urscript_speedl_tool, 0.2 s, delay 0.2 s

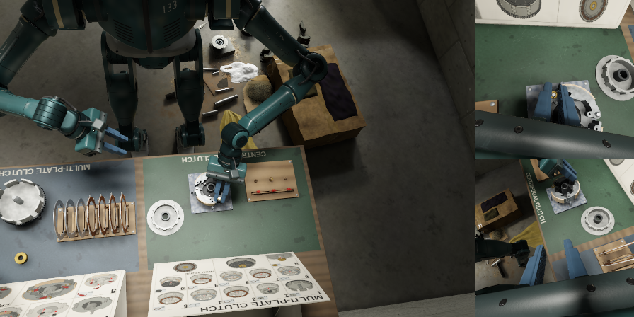R -187 1011 430, 66 75 -1, -1 -1 -100, 29. L 92 1151 335, -13 76 -63, -98 -1 18, 11. Base. Camera 2036, 12 92 37, 99 -13 0

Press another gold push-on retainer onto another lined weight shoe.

speedl(in_tool([0.000, 0.000, 0.000, 0.00, 0.00, 0.00]), a=5) # right
rq_move(188) # right
speedl(in_tool([-0.026, -0.001, 0.032, 0.00, 0.00, 0.00]), a=5) # left
rq_move(255) # left
set_base([0.000, 0.000, 0.00])
